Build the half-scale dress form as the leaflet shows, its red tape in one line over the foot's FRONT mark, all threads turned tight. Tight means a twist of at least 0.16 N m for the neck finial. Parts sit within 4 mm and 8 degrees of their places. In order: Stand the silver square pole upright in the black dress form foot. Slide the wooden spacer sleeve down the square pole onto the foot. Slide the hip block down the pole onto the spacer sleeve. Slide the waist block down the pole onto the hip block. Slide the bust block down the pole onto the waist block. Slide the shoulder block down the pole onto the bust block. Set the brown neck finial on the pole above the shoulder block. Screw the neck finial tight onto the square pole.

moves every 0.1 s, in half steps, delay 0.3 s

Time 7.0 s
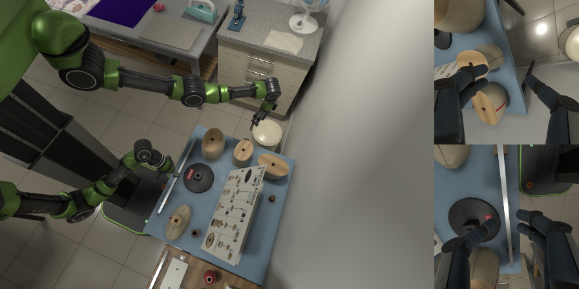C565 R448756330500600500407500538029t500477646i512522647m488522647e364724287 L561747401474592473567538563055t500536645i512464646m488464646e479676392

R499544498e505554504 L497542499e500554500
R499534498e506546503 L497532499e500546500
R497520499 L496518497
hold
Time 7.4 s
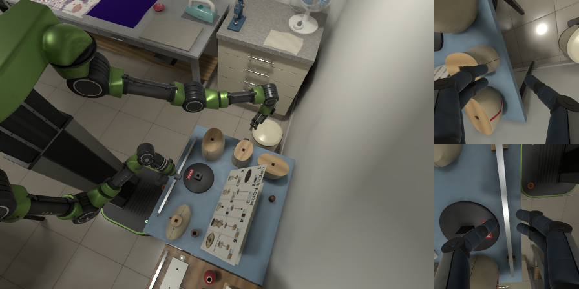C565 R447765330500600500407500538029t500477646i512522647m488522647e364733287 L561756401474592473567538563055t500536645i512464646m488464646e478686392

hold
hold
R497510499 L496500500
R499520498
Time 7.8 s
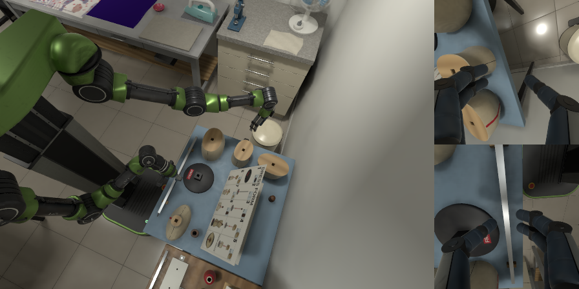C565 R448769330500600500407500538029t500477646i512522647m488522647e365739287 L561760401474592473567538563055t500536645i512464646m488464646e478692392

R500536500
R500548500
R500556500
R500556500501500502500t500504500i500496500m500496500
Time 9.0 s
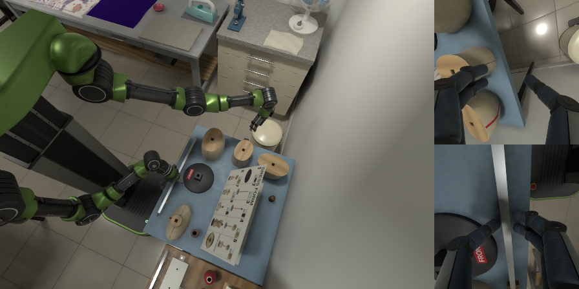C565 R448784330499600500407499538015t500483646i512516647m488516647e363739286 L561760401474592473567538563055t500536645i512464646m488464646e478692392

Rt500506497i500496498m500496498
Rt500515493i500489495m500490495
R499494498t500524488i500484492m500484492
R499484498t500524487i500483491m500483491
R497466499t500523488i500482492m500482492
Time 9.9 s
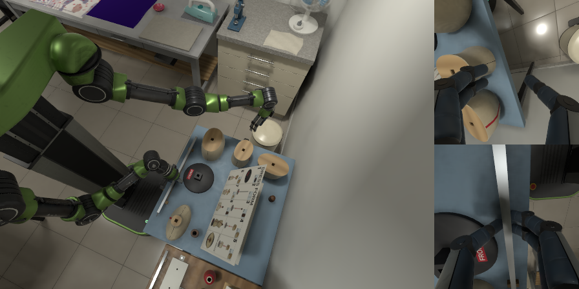C565 R448782330499600500407499538006t500489644i512512646m488512646e363739286 L561760401474592473567538563055t500536645i512464646m488464646e478692392

R498480501
R499490498
hold
hold
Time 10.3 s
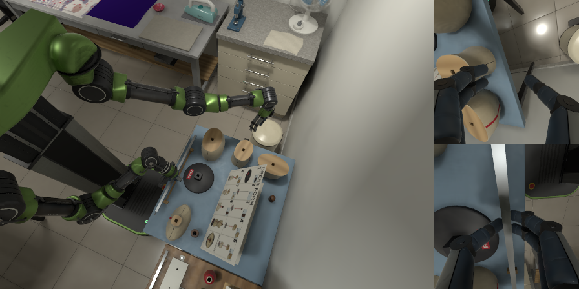C565 R448774330499600500407499538006t500489644i512511646m488512647e365739287 L561760401474592473567538563055t500536645i512464646m488464646e478692392

R497498499
R498498501502500499500
R500496512507504501500
R501494527518510504500
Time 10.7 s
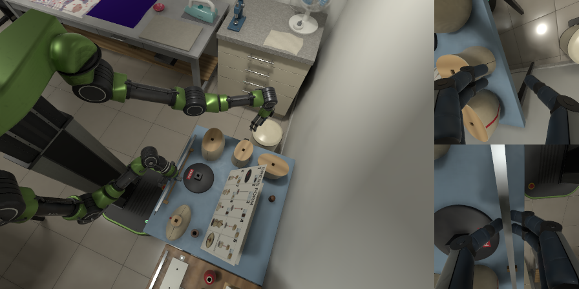C565 R448773330499600500407499538006t500489644i512511646m488512647e365739287 L561760401474592473567538563055t500536645i512464646m488464646e478692392

R503490551532520507500
R505488570546528513500
R509482582555534517500
R512476583561538518500
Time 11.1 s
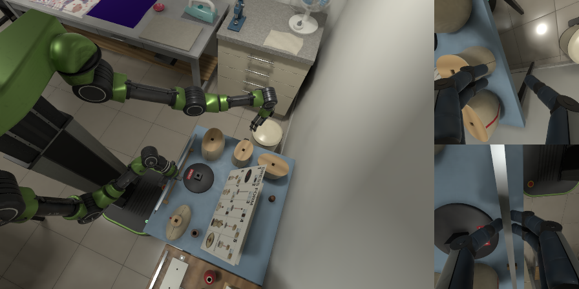C565 R449772332499600503408498540006t500489644i512511646m488512647e366739288 L561760401474592473567538563055t500536645i512464646m488464646e478692392

R512472571560542521500
R514468557559544524500
R512466541556548526500
R514462529554548527500
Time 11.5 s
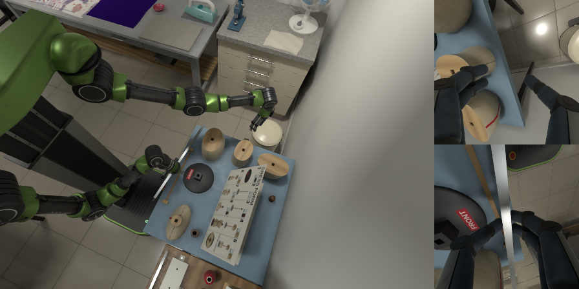C565 R450770346494594532418477552006t500489644i512511646m488512647e370738290 L561760401474592473567538563055t500536645i512464646m488464646e478692392

R515460522553550530500
R517458513550550532500
R519454510549550534500
R523450508548548537500
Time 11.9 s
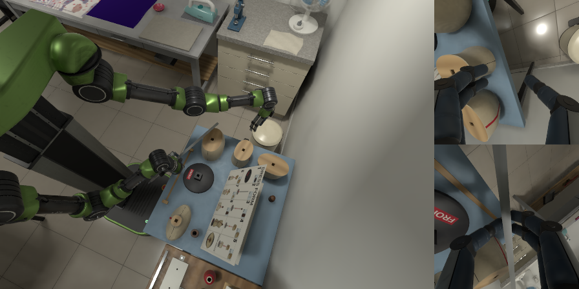C565 R453765355495578563438448559006t500489644i512511646m488511647e373737290 L561760401474592473567538563055t500536645i512464646m488464646e478692392

R525446507548546540500
R525444504548546540500
R526440501547544542500
R525436500546542545500
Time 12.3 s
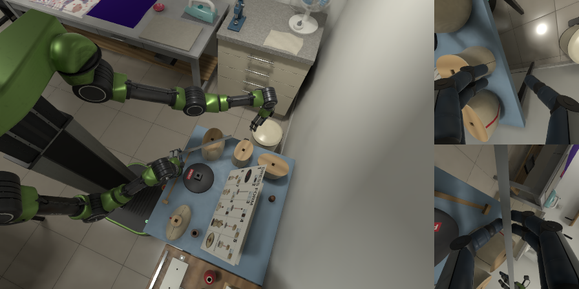C565 R457757358503556583468422554006t500488644i512512646m488511646e373738288 L561760401474592473567538563055t500536645i512464646m488464646e478692392

R527430499545538548500
R526426497546536550500
R524424493545534551500t500521490i500481491m500481490
R522422490544532553500
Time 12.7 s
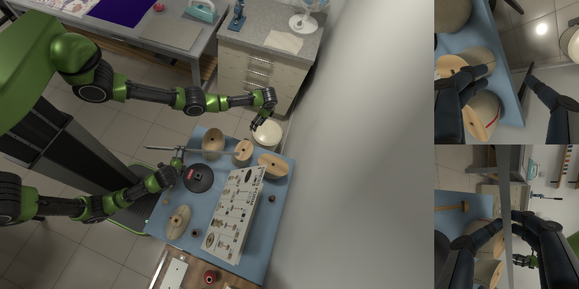C565 R462747359516533593502406534006t500488644i512512646m488511646e375737286 L561760401474592473567538563055t500536645i512464646m488464646e478692392

R525422484543530556500
R528422477542528559500
R534426467541526560500
R538428458539522561500
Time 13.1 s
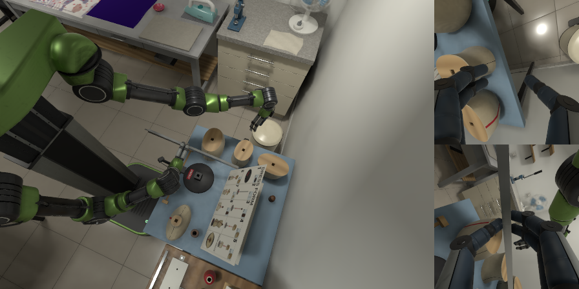C565 R467734358529515595534406505006t500488645i512512646m488511646e377737285 L561761401474592472567538563055t500536645i512464646m488464646e478692392

R538430449540520562500
R536430441538516563500
R528432436537514566500
R520434434536510567500
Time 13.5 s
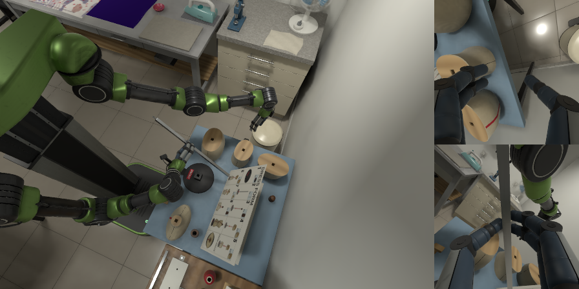C565 R473721353541505591563426476006t500488645i512512646m488510646e381736284 L561760401474592472567538563055t500536645i512464646m488464646e478692392

R510442437535504565500
R504452442532502560500
R498466455526500550500
R497478470518498536500
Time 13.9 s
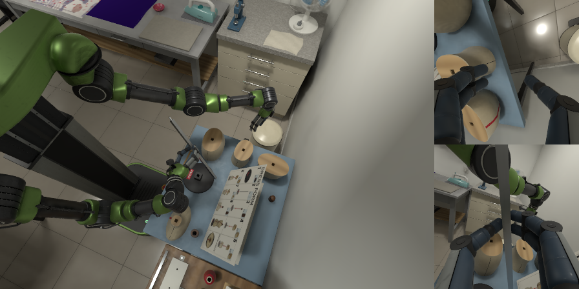C565 R478710343547502588582462457006t500488645i512511646m488511646e386734281 L561761401474592473567538563055t500536645i512464646m488464646e478692392

R495488482511498519500
hold
hold
hold
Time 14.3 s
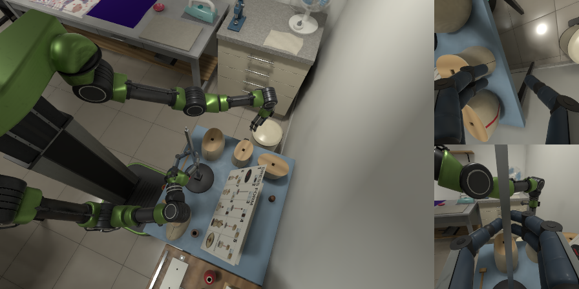C565 R479704335547503588588496453006t500488645i512511646m488511646e388734278 L561760401474592473567538563055t500536645i512464646m488464646e478692392

R501500502500500500500
R504504503
R509506504
R512508505
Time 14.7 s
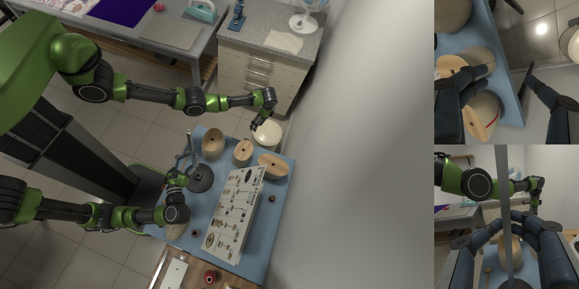C565 R479703334547503588589500453006t500488645i512511646m488511646e388734278 L561761401474592472567538563055t500536645i512464646m488464646e478692392

R511508503
R505508502
R500510500
R497512499
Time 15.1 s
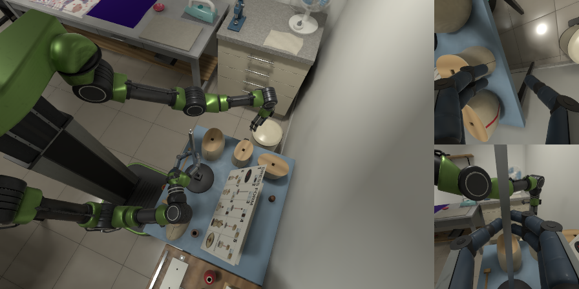C565 R481704335546503589589500454006t500488645i512511646m488511646e389733278 L561760401474592473567538563055t500536645i512464646m488464646e478692392

R497512499
R497512499
hold
hold
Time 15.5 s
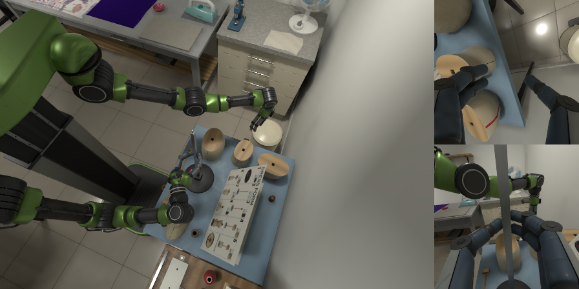C565 R482706335546503589589500454006t500488645i512511646m488511646e389733278 L561760401474592473567538563055t500536645i512464646m488464646e478692392

hold
hold
R494506497
R489514497501500497500
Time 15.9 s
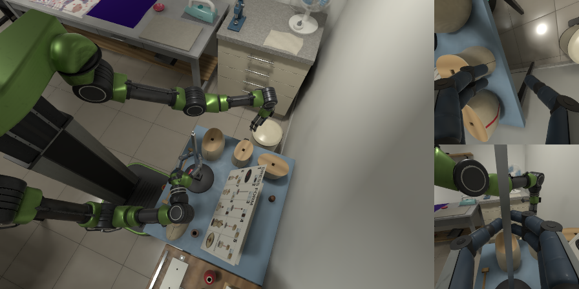C565 R482708335546503588589500454006t500488645i512511646m488511646e389733278 L561761401474592473567538563055t500536645i512464646m488464646e478692392

R485524494
R484530495502502495500
R488530495
R491526496
R495516498
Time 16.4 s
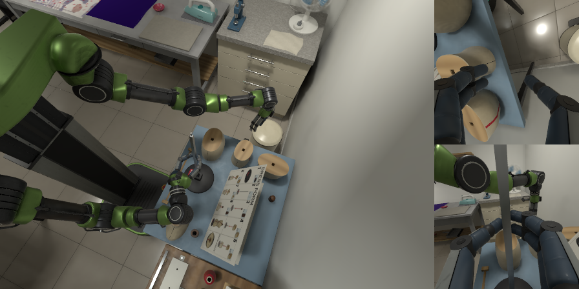C565 R480711335547502588589499453006t500488645i512511646m488511646e387734278 L561760401474592473567538563055t500536645i512464646m488464646e478692392

R495510498t500516493i500485494m500485493
Rt500505498i500495498m500495498
Rt500499500i500501500m500501500
Rt500498500i500502500m500502500
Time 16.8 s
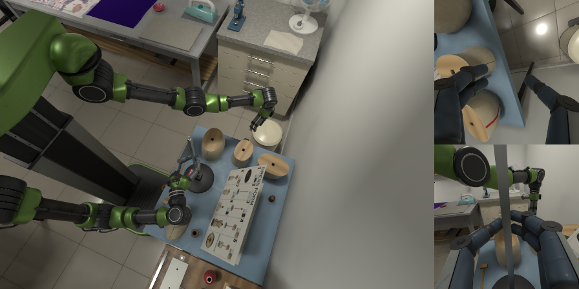C565 R479715334547501588588498453006t500488645i512511646m488511646e384735278 L561760401474592473567538563055t500536645i512464646m488464646e478692392

R499502498t500497500i500503500m500503500
Rt500496500i500504500m500504500
Rt500493500i500506500m500507500
hold
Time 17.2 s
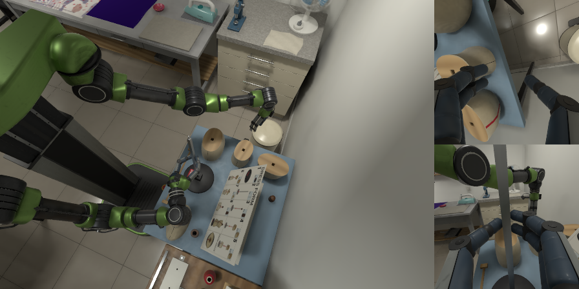C565 R479715334547501588588498453011t500486645i512514646m488513646e384735278 L561760401474592473567538563055t500536645i512464646m488464646e478692392

Ri500504500
hold
hold
hold
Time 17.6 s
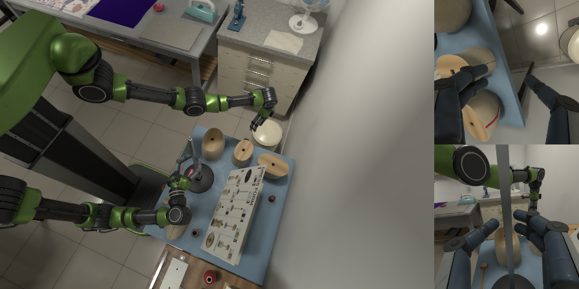C565 R479716334547501588588498453023t500479645i512519646m488519646e384735278 L561760401474592473567538563055t500536645i512464646m488464646e478692392

hold
hold
hold
R491498489t500498500i500502500m500502500
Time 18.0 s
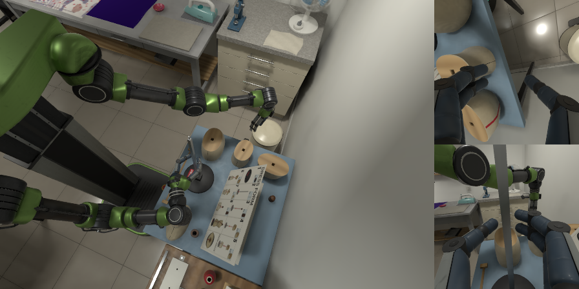C565 R479716334547501588588498453025t500478645i512520646m488520646e384735278 L561761401474592473567538563055t500536645i512464646m488464646e478692392

R485498477501500497500
R476498454500500496500
R474496437498502492500t500496500i500505500m500505500
R489494432495506482500t500488500i500513500m500513500
R513492438491512468500t500480500i500520500m500520500 L495494496
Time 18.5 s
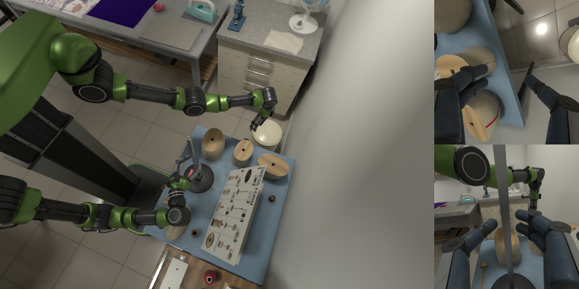C565 R479715333547501588588498453027t500477645i512521647m488521646e384735278 L561761401474592472567538563055t500536645i512464646m488464646e478692392

R541490451487516452500t500474500i500525500m500525500 L494484485500502496500
R562488463481518442500t500472500i500528500m500528500 L492472470500506491500
R570486474478518437500 L483448445500512484500
R569486480474518434500t500489500 L473426423499516478500
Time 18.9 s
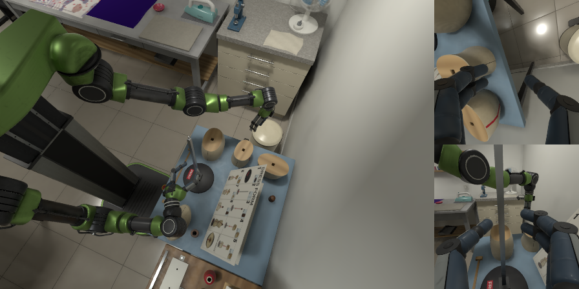C565 R477715323550499587586489450048t500467645i512532647m488532647e381736275 L561760401474592473567538563055t500536645i512464646m488464646e478692392

R565486484474516434500 L459406404498520471500
R561486491472514433500 L448396396498522469500
R559488494470512434500 L440390394499522466500
R557490495465510435500 L436390394498522464500
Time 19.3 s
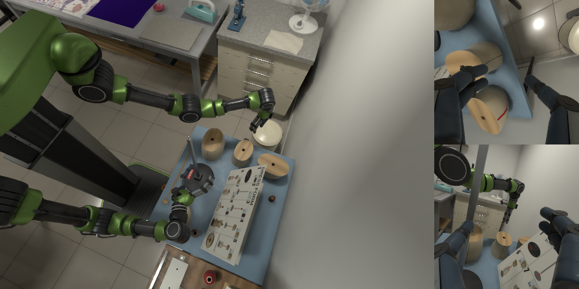C565 R488713317557490582571455446102t500440646i512559647m488559647e387734274 L559754394480594474573532560055t500536645i512464646m488464646e472703388

R554492495462506437500 L430390397496522465500
R552492494460504438500 L426392397496524465500
R546494492458502438500 L425392400496524465500
R544494489457500439500 L422392402496524465500
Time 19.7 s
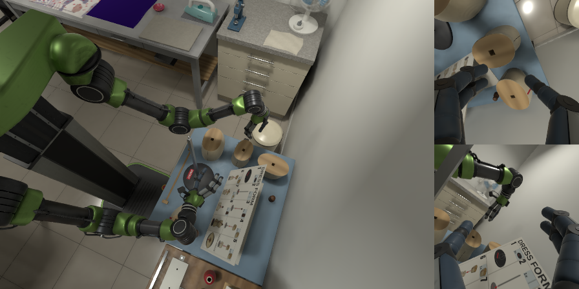C565 R499711316557482580543423452104t500439646i512560647m488560647e392731273 L551736376496597475585517550055t500536645i512464646m488464646e460716381

R541496486455498440500 L420392403496524465500
R541496484453498441500 L418392404496524465500
R540498482452496444500 L416394405496526465500
R540496482451496445500 L416394405495526466500
